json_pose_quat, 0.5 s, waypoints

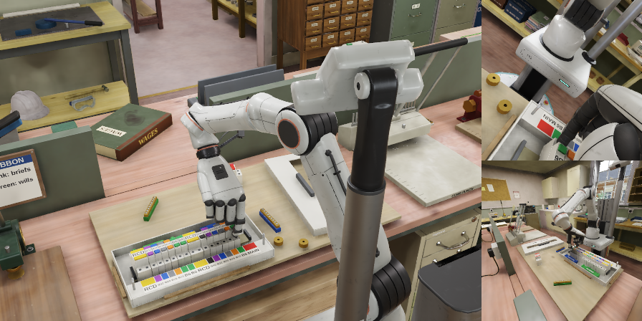R 504 122 99, -1 2 -100, -100 2 1, 22, tips 21 37 176, 22 98 178, 9 64 89, -14 61 80, -31 59 73. Base. Camera -523 566 1009, 77 -36 -53, -44 -90 -3
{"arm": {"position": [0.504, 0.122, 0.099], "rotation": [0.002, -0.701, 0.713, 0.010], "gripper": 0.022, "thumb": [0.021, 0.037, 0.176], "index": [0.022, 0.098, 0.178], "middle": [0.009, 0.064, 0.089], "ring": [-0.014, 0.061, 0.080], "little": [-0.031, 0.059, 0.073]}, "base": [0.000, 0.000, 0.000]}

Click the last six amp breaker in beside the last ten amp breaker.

{"arm": {"position": [0.507, 0.120, 0.119], "rotation": [0.000, -0.705, 0.709, 0.009], "gripper": 0.026, "thumb": [0.021, 0.034, 0.177], "index": [0.021, 0.101, 0.179], "ring": [-0.014, 0.061, 0.079]}}
